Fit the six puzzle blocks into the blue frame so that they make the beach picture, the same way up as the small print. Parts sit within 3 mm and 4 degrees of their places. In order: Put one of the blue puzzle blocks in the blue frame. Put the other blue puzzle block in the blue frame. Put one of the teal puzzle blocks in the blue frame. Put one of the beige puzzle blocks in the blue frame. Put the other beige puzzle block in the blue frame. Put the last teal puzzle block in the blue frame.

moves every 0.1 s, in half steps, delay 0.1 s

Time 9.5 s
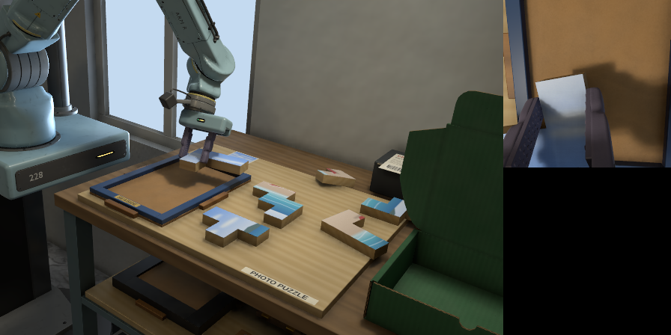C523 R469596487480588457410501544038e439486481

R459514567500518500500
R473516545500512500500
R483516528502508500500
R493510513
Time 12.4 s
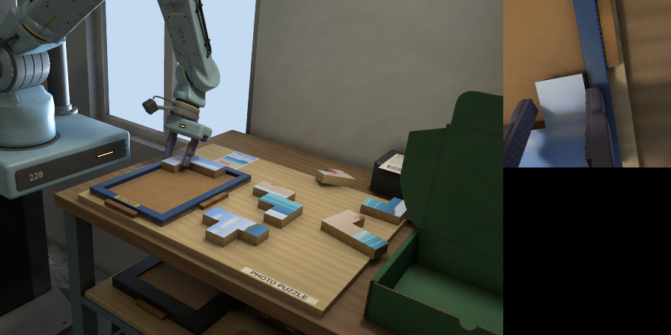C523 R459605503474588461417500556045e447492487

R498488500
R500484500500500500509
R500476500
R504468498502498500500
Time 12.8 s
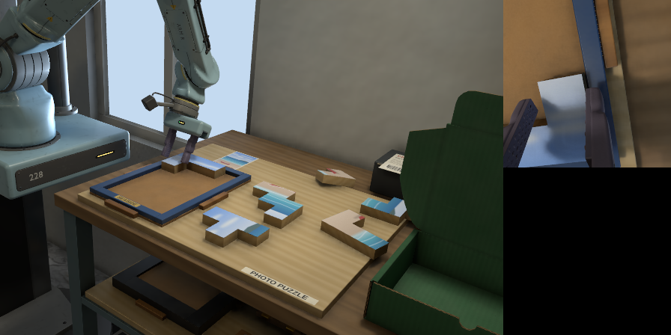C523 R458603503474588461417500556048e445490487

R512470485511490491500e459470476
R527476467520478480500e441464456
R540480443529462467500e421460442
R553484430532450460500e414466433
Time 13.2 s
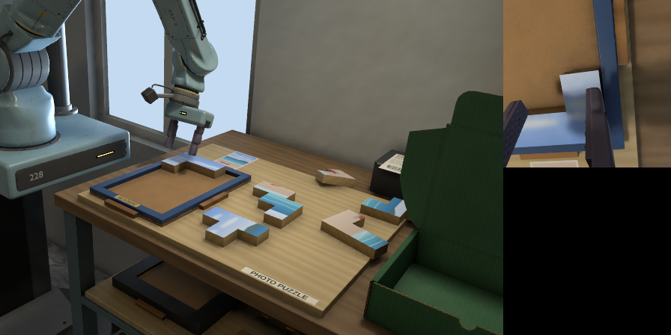C523 R461597500484593466413502549054e437484482

R561486415524444465500e426482432
R564488406511440475500e444500434
R568490400502438480500e459512434
R563492399494440485500e471522437
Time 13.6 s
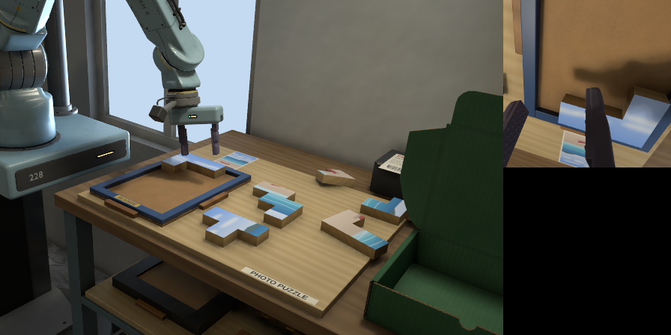C523 R474594482517597483403519511054e421479468

R565494396490440485500
R563496399488440483500
R564498401486442483500
R560498405484446484500e477556422
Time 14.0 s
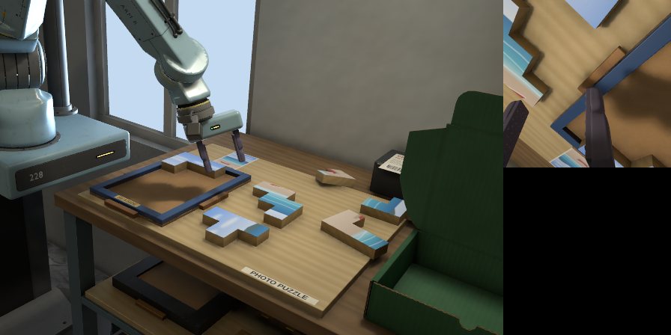C523 R488592460535593489411530465054e415486454

R553500412479454494500e487558433
R543504419474462505500
R539506431471466513500
R531510436472470519500
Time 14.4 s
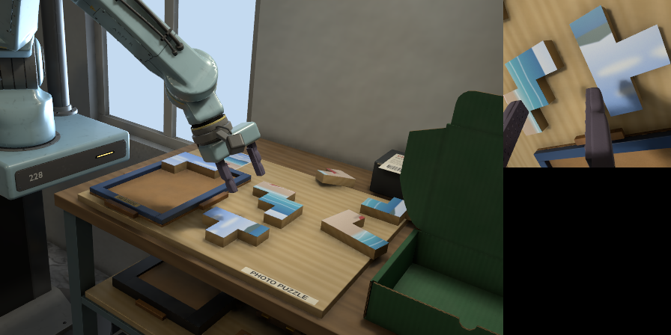C523 R500592440542590490430525433054e413497440

R526512447476476521500
R520516464482484516500
R510514481489490509500
R503508494
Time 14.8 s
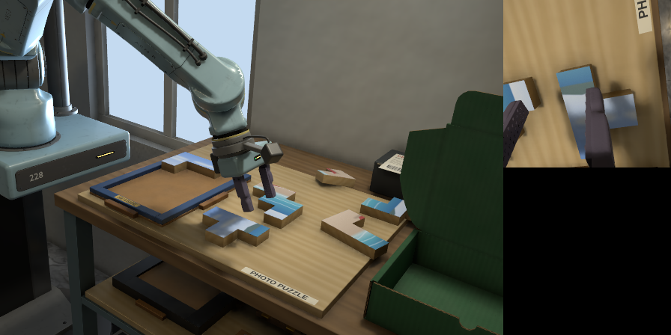C523 R506595429532593480442503419054e421503440

hold
hold
R500500500
R498508500
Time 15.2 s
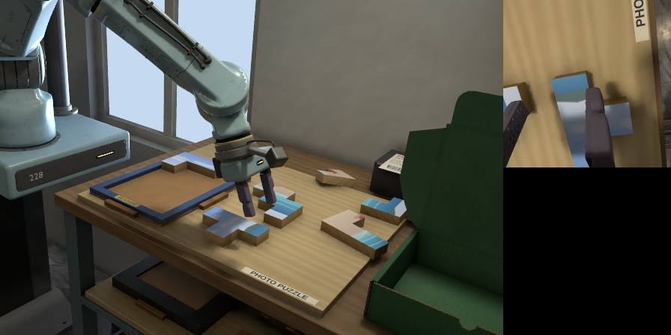C523 R506596428531593479444501417054e422504440

R492522505498500500500
R491536507
R495542507
R498540502e511522491
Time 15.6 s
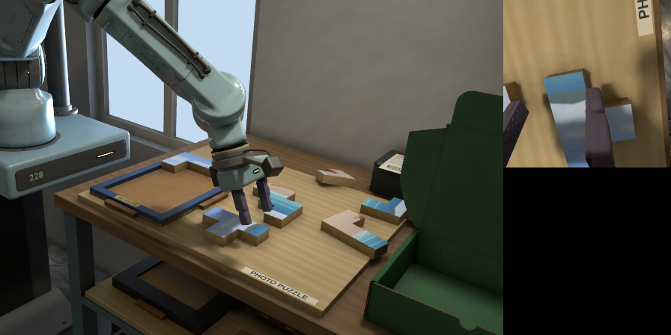C523 R505601429531592478444500417054e423505440

R500528502
R500514500500500500460
R500506502500500500460
R500502502500500500460
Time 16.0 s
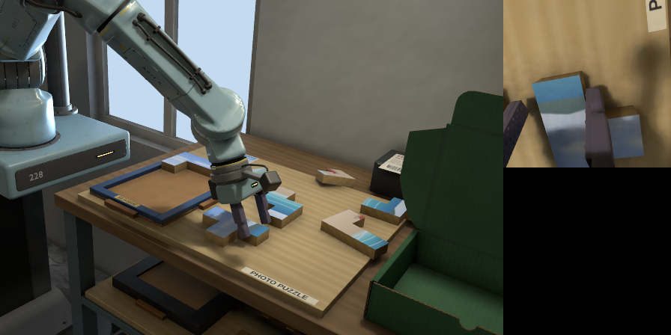C523 R505607429531593478444500417052e425508439

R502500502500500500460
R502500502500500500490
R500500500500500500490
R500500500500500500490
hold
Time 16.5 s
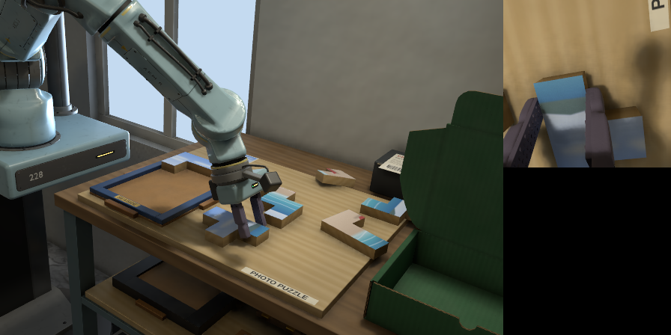C523 R505607429531593478443500418038e425509439

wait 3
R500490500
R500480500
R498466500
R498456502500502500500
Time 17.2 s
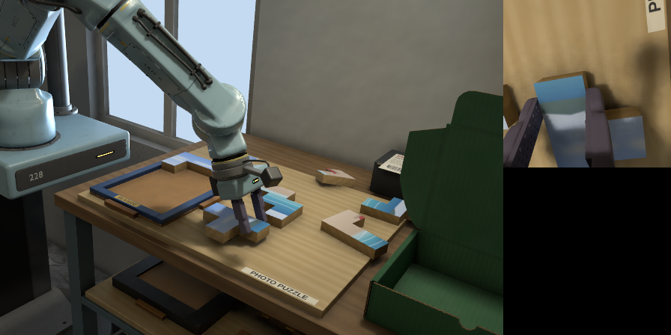C523 R505604429531592478444500417039e425507439

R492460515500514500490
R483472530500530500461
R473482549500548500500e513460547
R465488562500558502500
